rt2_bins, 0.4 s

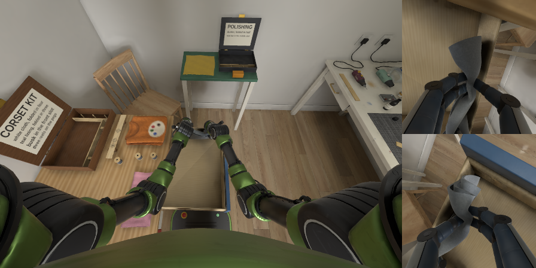R 603 -57 770, 23 0 -97, -81 -56 -19, 2, tips 0 -14 144, 12 6 146, -12 5 147. L 623 86 770, 22 0 -97, 97 5 22, 5, tips 0 14 145, 12 -8 146, -12 -7 146. Base. Head 0 60. Camera 101 0 1647, 50 0 -87, 0 -100 0

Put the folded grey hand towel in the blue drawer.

0 125 128 120 128 127 128 255 128 128 128 128 128 128 128 128 128 124 129 121 128 127 128 254 128 128 128 128 128 128 128 128 128 128 128 128 128 128
